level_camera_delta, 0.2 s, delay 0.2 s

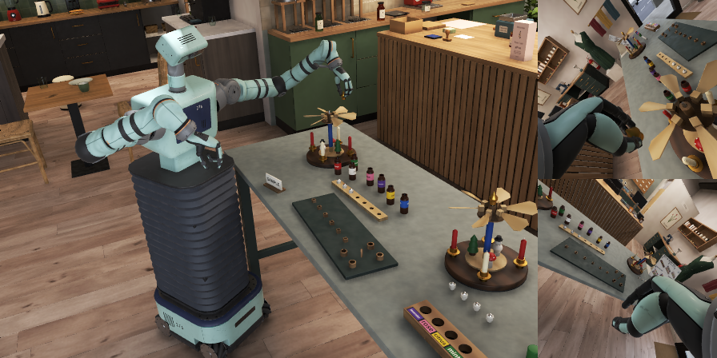R -218 585 1265, 0 100 0, 100 0 -6, 10, tips 13 24 104, 12 55 106, 6 37 62. L 258 660 2043, 1 100 1, -63 0 78, 15, tips 13 -25 105, 18 -53 106, 3 -52 105. Base. Camera 928, -4 45 89, 100 10 0

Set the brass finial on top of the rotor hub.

R500500500500500500501t500500500i500500500m500500499 L445504447500518501486t502484495i500511497m501505499 B500500500
